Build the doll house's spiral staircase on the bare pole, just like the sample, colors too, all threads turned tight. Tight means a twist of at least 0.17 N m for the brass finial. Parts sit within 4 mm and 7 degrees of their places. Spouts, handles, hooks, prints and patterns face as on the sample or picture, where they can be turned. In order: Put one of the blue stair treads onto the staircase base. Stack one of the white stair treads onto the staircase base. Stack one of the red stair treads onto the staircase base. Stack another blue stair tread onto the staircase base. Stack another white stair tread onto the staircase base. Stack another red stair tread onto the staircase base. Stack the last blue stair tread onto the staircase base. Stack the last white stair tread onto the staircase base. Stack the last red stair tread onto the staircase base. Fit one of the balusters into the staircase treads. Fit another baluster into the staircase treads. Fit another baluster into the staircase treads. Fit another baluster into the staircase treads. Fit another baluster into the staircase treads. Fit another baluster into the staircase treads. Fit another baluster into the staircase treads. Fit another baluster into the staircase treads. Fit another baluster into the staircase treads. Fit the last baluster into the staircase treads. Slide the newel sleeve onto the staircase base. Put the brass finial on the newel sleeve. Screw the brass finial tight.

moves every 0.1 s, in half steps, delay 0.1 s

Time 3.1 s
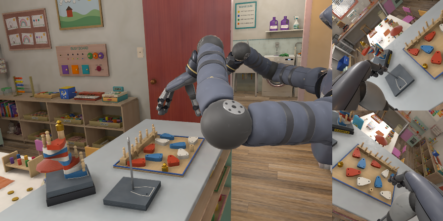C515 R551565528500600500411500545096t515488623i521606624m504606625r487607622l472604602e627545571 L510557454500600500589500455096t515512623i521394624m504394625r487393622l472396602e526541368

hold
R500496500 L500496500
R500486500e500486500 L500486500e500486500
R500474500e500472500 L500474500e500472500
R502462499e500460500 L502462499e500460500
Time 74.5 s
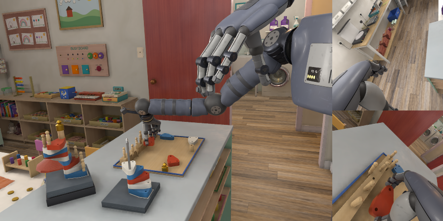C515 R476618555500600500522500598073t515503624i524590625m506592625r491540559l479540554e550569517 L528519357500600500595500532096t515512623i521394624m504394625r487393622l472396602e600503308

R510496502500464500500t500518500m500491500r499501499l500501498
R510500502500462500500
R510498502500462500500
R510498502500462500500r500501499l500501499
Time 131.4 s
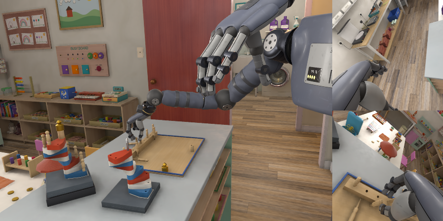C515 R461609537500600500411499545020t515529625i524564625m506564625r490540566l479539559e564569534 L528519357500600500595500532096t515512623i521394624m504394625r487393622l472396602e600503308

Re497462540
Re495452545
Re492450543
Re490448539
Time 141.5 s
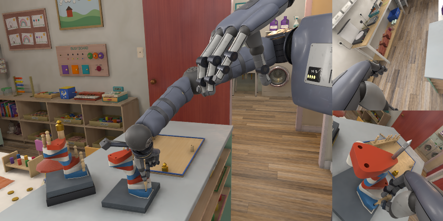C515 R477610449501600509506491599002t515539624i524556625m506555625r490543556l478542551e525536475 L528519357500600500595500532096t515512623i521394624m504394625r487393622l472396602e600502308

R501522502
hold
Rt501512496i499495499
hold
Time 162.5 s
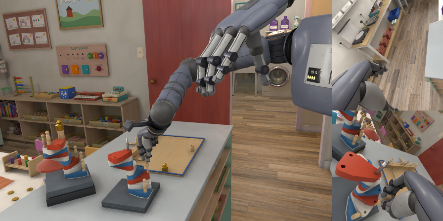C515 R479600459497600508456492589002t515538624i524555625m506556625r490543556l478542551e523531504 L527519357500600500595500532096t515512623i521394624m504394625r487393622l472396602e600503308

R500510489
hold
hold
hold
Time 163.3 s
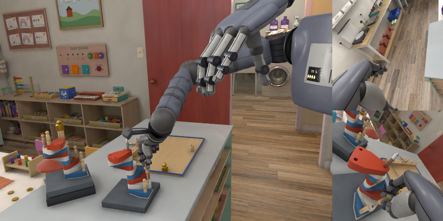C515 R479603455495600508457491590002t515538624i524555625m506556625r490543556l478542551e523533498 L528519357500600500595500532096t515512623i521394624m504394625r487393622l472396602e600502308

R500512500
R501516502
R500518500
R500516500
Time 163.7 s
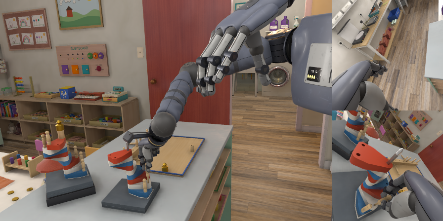C515 R479606455496600508458491590002t515538624i524555625m506556625r490543556l478542551e523534497 L528519357500600500595500532096t515512623i521394624m504394625r487393622l472396602e600502308

R502512499
hold
R500506500
hold
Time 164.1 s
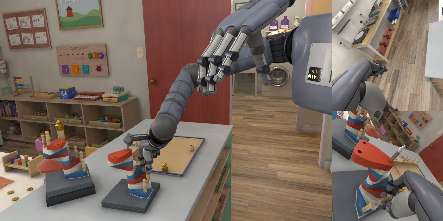C515 R479607455495600508458490590002t515538624i524555625m506555625r490543556l478542551e524535497 L528519357500600500595500532096t515512623i521394624m504394625r487393622l472396602e600502308

Rt501509497i499495498m500496498
R500502500t500503499i500498499m500499499
R500498500497500499500t500499500i500501500m500501500
R500494500491500495500t500498500i500502500m500502500
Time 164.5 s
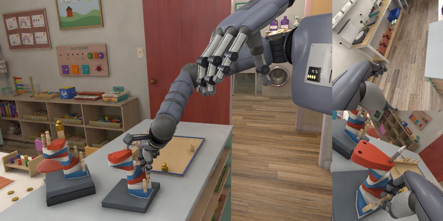C515 R479607455495600508458491590003t515538624i524556625m506556625r490543556l478542551e524535497 L528519357500600500595500532096t515512623i521394624m504394625r487393622l472396602e600502308

R499490503485500491500t500497500i500503500m500503500
R498482505480500489500t500496500i500504500m500504500
R500478504476500489500t500489500i499512500m500511500r500498504l500498503
R499484503i499510500r500499504l500499503
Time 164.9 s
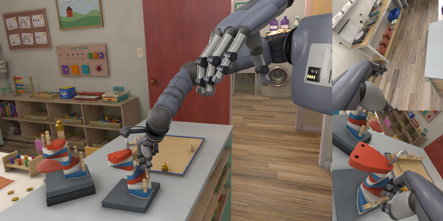C515 R479604455502600496457504590011t515534624i524560625m506560625r490543556l478542551e524534501 L528519357500600500595500532096t515512623i521394624m504394625r487393622l472396602e600502308

R500494500495500498500r500498507l501498506
Ri500502500m501503501l501499503
R500500500r500500504l501498503
Rr500500502l501499503
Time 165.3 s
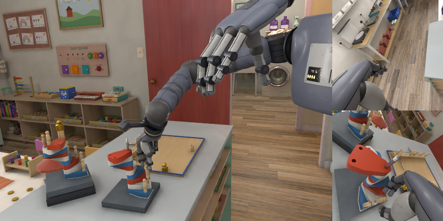C515 R479603454504600491457509590029t515525624i523569625m506569625r490540563l479540556e524533505 L528519357500600500595500532096t515512623i521394624m504394625r487393622l472396602e600502308

R500490504r500500502
R497482508l500500502
R490480517r500500501e499484513
R487486525e501486519
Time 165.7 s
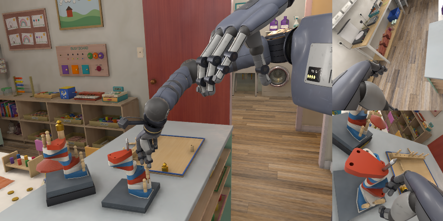C515 R479600456504600492457509590029t515525624i524569625m507570626r490541565l479539559e524532506 L528519357500600500595500532096t515512623i521394624m504394625r487393622l472396602e600502308

R488496523e503492516
R492506517e502498510
R495510509
R499512503
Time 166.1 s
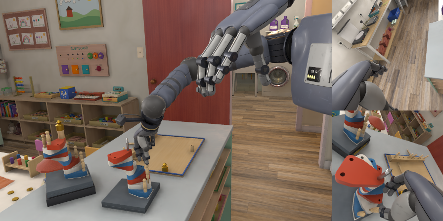C515 R476600460504600492458509590029t515525624i524569625m507570626r490541566l479539559e524530509 L528519357500600500595500532096t515512623i521394624m504394625r487393622l472396602e600503308

R501516502t500499501
R502522504
R502528504
R502530504
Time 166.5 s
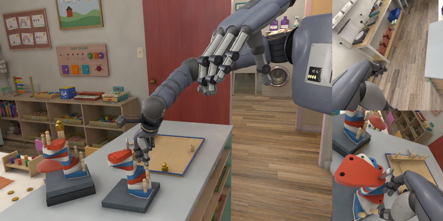C515 R476602460503600491457510590032t515522625i524569625m507570626r490541566l479539559e525531509 L528519357500600500595500532096t515512623i521394624m504394625r487393622l472396602e600502308

R502524504t501503500
R501518502
Rt501504500
hold
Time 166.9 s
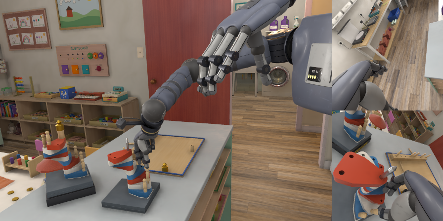C515 R476603461504599490458510590032t515522625i524569625m507570626r490541566l479539559e525532509 L528519357500600500595500532096t515512623i521394624m504394625r487393622l472396602e600503308

R501514502t501504499
R501504502
R500496500t500506500i500497500m500497500
R500492496504500500500t500505499i500498499m500497499
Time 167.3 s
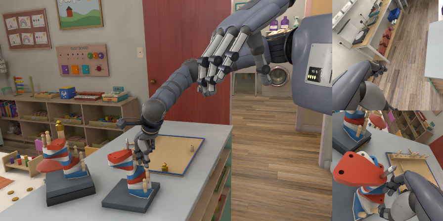C515 R476603461504599491457510590029t515525624i524569625m507569626r490541566l479539559e525532509 L528519357500600500595500532096t515512623i521394624m504394625r487393622l472396602e600503308

R504492490505500502500t500508498i500496499m499495498r500500498l500501498
R510494483509500505500t500499500i500499500m500499500r500500501l500500501
R514494477511500506500l500500501
R513496479510500504500
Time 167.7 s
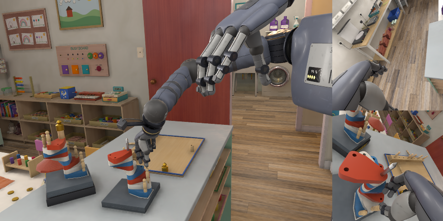C515 R477602458502600496457505590021t515530623i524566625m506566625r490541565l478539559e524532506 L528519357500600500595500532096t515512623i521394624m504394625r487393622l472396602e600503308

R507498486508500503500
hold
hold
hold
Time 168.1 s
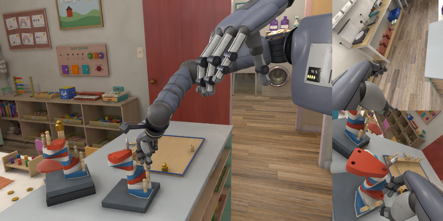C515 R478601456500600500457500590024t515527624i524566625m507566625r490541566l478539560e524532502 L527519357500600500595500532096t515512623i521394624m504394625r487393622l472396602e600502308

hold
R501510497
R501522493t500504500i500497500m500496500
R502522495t500505500i500496500m500495500
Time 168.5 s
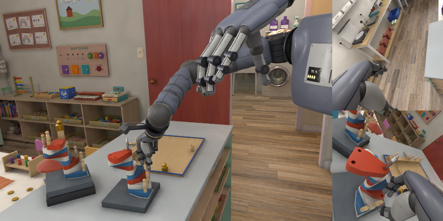C515 R479603455500600500457500590024t515527624i524566625m507566625r490541566l478539560e524533502 L528519357500600500595500532096t515512623i521394624m504394625r487393622l472396602e600502308

R501516497i500496500m500495500
Rt500504500i500496500m500495500
R500502500t500504500i500496500m500495500
Ri500496500m500495500
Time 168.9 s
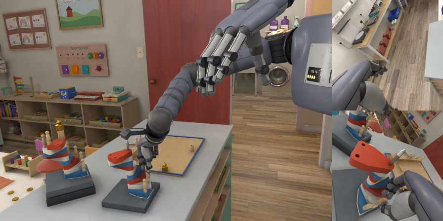C515 R479606455500600500457500590012t515533624i524561625m507560626r490541566l478539560e524535501 L528519357500600500595500532096t515512623i521394624m504394625r487393622l472396602e600503308

Rt500504500i500495500m500494500
Rt500504500i500495500m500494500
Rt500499500i500495500m500499499
R500500504i500495500
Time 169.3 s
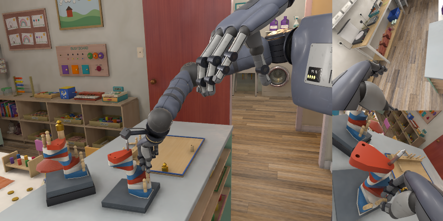C515 R479606455500600500457500590006t515535625i524555626m507555626r490541566l478539560e524535501 L528519357500600500595500532096t515512623i521394624m504394625r487393622l472396602e600503308

R500500506t500505498i500499499m499496498
R500500506t500512497i499498499m499494498r500500498l501500498e498490505
R502500506i499499499r500500497e498490505
R502500504t501511497i499497499m500495498l501501497e500496504
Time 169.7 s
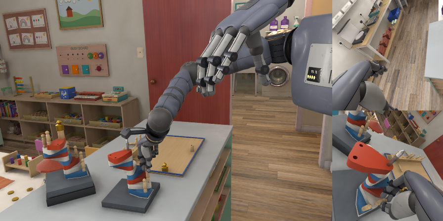C515 R479606456500600500457500590004t515535624i524554625m506554625r490541565l479539559e524534501 L528519357500600500595500532096t515512623i521394624m504394625r487393622l472396602e600503308

Ri499496498m500494498r500500497e501500502
Rr500500497l501500497
Rr500500497l500500498
Rr500500497l500500498
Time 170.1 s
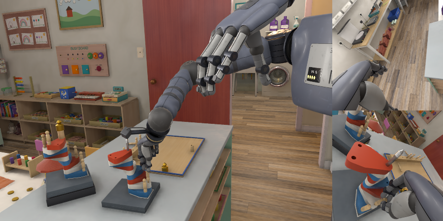C515 R479606456500600500457500590003t515536624i524554625m506554626r490541562l479539556e524533502 L528519357500600500595500532096t515512623i521394624m504394625r487393622l472396602e600503308

Rr500500497l500500498
R501500502
Rm499494497r500501497l500501498
hold
R499500503
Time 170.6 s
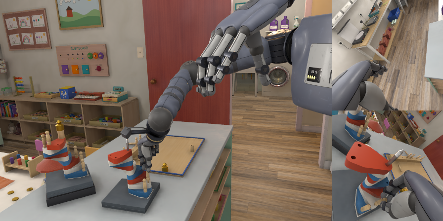C515 R479606456500600500457500590003t515536624i524554625m506553626r490541557l479540552e524533502 L528519357500600500595500532096t515512623i521394624m504394625r487393622l472396602e600503308

Rm500494497r499501499l500501499
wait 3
R501500502
hold
hold
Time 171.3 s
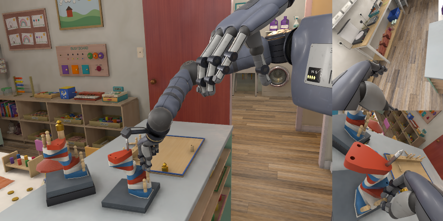C515 R479606457500600500457500590003t516536624i524554625m506553626r490542556l478541551e524533502 L528519357500600500595500532096t515512623i521394624m504394625r487393622l472396602e600503308

hold
R501498502497500499500t500505499i500498500m500497499
Rt499500500i500499500m500499500
R499496503495500498500t500498500i500501500m500501500
R499494503492500497500t500498500i500503500m500503500
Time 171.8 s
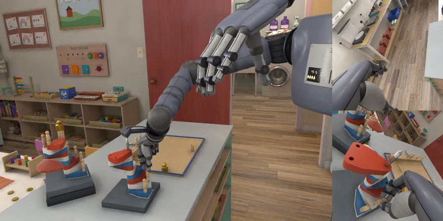C515 R479605457501600499457502590005t516535625i524555626m506554626r490542556l478541551e524533503 L528519357500600500595500532096t515512623i521394624m504394625r487393622l472396602e600503308

Rt500497499i500504499m500504499
Rt500493500i500509500m500511500r500500502l500499501
Rt500490500i500512500m500514500r500500504l500499504
Rt500493500m500511500r500499503l500499503
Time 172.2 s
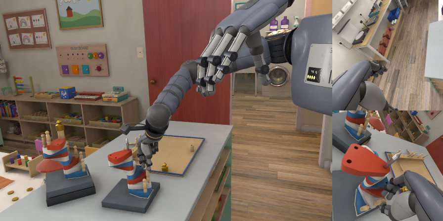C515 R479605457502600495457505590021t515528625i524564625m506565626r490542558l478541553e524533505 L528519357500600500595500532096t515512623i521394624m504394625r487393622l472396602e600503308

Rm500505500r500498506l501499505
Rr500499505l501499504
R500498500r500499505l501499504
R501492502497500499500
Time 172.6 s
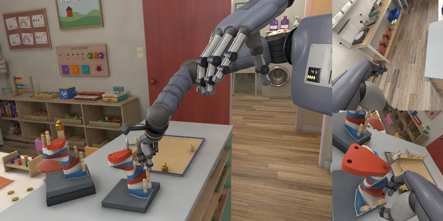C515 R479605457502600495457505590030t515524624i524569625m506570626r490540564l479539558e524533505 L528519357500600500595500532096t515512623i521394624m504394625r487393622l472396602e600503308

R498488505495500498500
R492486517494500496500
R489488524495500498500
R488496523497500499500
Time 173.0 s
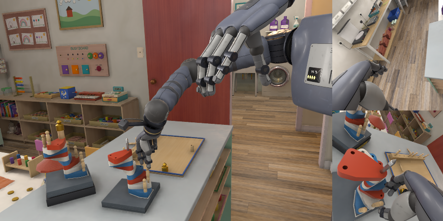C515 R478602460504600492457509590030t515524624i524569625m506570626r490540566l479539559e525531509 L528519357500600500595500532096t515512623i521394624m504394625r487393622l472396602e600503308

R491506515
R497510508
R501512502
R502516499
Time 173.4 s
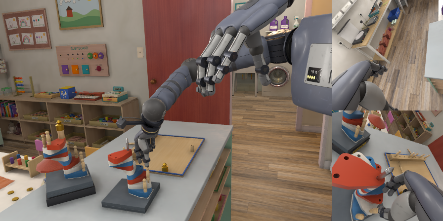C515 R476603462504600491458509590030t515524624i524569625m506570626r490540566l479539559e525532510 L528519357500600500595500532096t515512623i521394624m504394625r487393622l472396602e600503308

R502524499
R501532502t499501500
R500536504
R502538504
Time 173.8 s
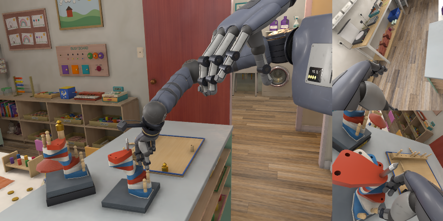C515 R476606462503599490457510590032t516523624i524569625m506570626r490540566l479539559e525533509 L528519357500600500595500532096t515512623i521394624m504394625r487393622l472396602e600503308

R504542505
R505544507
R502540506t500503501
R502530504t500504501
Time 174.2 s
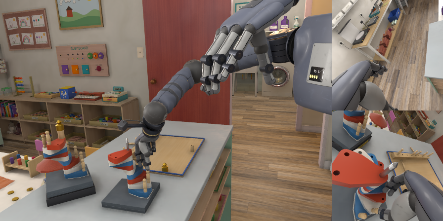C515 R476606461503599488457512590032t515522624i524569625m506570626r490540566l479539559e526534510 L529519357500600500595500532096t515512623i521394624m504394625r487393622l472396602e600503308

R502518504
R503510501t500505501
R503504501
R503502501
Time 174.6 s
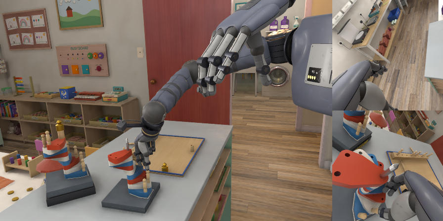C515 R476606461504599489457511590031t515524625i524569625m506570626r490540566l479539559e526534510 L528519357500600500595500532096t515512623i521394624m504394625r487393622l472396602e600503308

hold
Rt500503499
Rt500502499
R500504500
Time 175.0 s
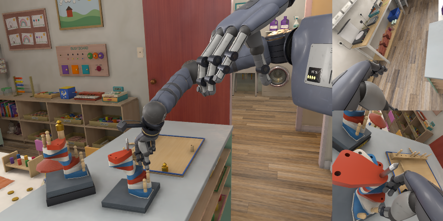C515 R476605461504599491457510590028t515526625i524569625m506570626r490540566l479539559e525533510 L528519357500600500595500532096t515512623i521394624m504394625r487393622l472396602e600503308

R500498500
R501490502t500501499e499490503
R497480508500494500500t500499499e498482510
R492474517500488500500t500498500
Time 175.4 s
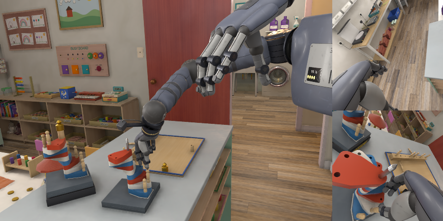C515 R476604462504600491457510590027t515527624i524569625m506570626r490540566l479539559e525533510 L527519357500600500595500532096t515512623i521394624m504394625r487393622l472396602e600503308

R486476534503480501500t500497500
R477482549503472501500t500502500i500496500m500495499
R471490560503466501500t500504500
R470496567501464502500i500496500m500496500
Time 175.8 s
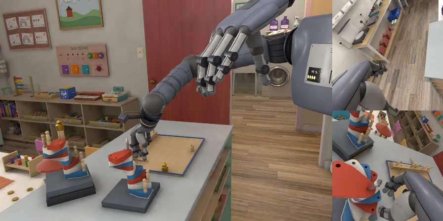C515 R472600470505600493442508581026t515526624i524567625m506567625r490540566l479539559e527529517 L528519357500600500595500532096t515512623i521394624m504394625r487393622l472396602e600503308

R468500568502462504500t500501500i500499500m500499500
R468500568502462504500t500505499i499497499m500497499r500501499l500500499e525480554
R470500567503462503500t500501500i500499500m500499500r500501500l500500501
R470498567502462504500t500505499i499497499m500497499r500500499l500500499
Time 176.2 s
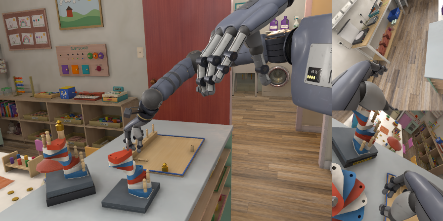C515 R466599485505600496422506562018t515531624i524564625m506564625r490540565l479539559e532525529 L528519357500600500595500532096t515512623i521394624m504394625r487393622l472396602e600503308

R470500567502462504500t500497501i500502501m500501501r500500501l500500501
R468500568502462504500t500498501i500501501
R468500568501460502500
R468500568501460502500
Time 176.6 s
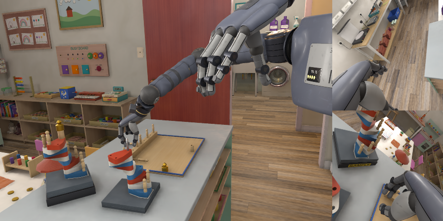C515 R459600499503600499407504537020t515529624i523565626m506564625r490540566l478539560e538523539 L528519357500600500595500532096t515512623i521394624m504394625r487393622l472396602e600503308

R470504567500462504500
R470510567500462504500
R473526564500464504500e505502507
R474540557502468504500
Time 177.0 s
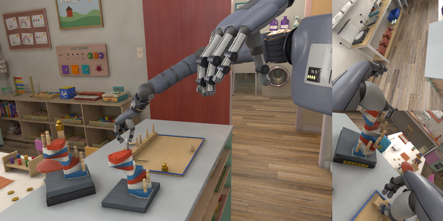C515 R452601514502600500400502510020t515529625i524564626m506564625r490540566l478539560e543523545 L528519357500600500595500532096t515512623i521394624m504394625r487393622l472396602e600503308

R480538539502476504500
R487530525501486502500
R495514513
R499504503
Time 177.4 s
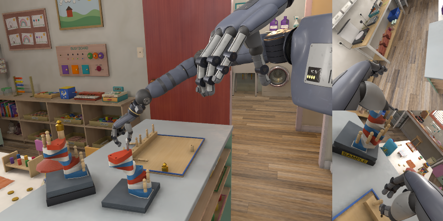C515 R448609522500600500400500495020t515529625i524564626m506564625r490540566l478539560e542526543 L527519357500600500595500532096t515512623i521394624m504394625r487393622l472396602e600503308

R502500499500498500500
hold
hold
R499514498
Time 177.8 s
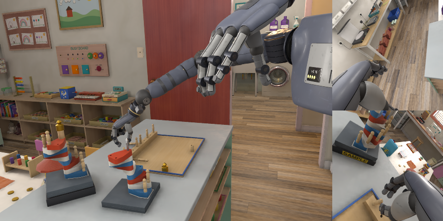C515 R448609522500600500400500494020t515529625i524564626m506564625r490540566l478539560e542526543 L528519357500600500595500532096t515512623i521394624m504394625r487393622l472396602e600503308

R499526498
R499532498
R498530501t500505500i500494500m500495500
R500526500t500506500
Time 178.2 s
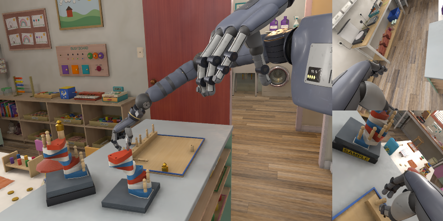C515 R448614521500600500400500494020t515529625i524564626m506564626r490540566l478539560e541528541 L528519357500600500595500532096t515512623i521394624m504394625r487393622l472396602e600503308

R501518502t500506500i500493500m500494500
Rt500505500i500493500m500494500
Rt500505500i500493500m500494500
Rt500501499m500494499
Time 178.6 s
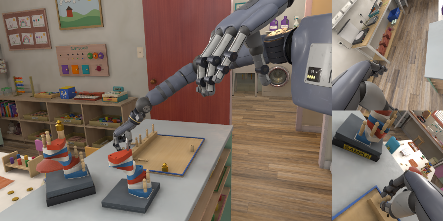C515 R448617522500600500400500494006t515535625i524556626m506557626r490540566l478539560e540530539 L528519357500600500595500532096t515512623i521394624m504394625r487393622l472396602e600503308

R500500500t500504499i499496499m500498499
R500500500t501510497i499495498m500497498r500500499l501500499
R500490500t501515495i499494497m499496497r500500497l501500497
R500474500t502516495i498493497m499494497
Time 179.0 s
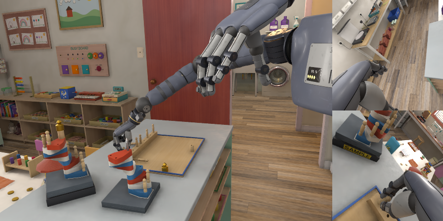C515 R448617521500600500400500494003t515536625i524553626m506555625r490540565l479539559e541530540 L527519357500600500595500532096t515512623i521394624m504394625r487393622l472396602e600503308

R501450497i498492497r500500497
R504430494500504500500m500493497r500500497l501501497
R508414483498510501500
R515408470498516501500r500500497e521456528
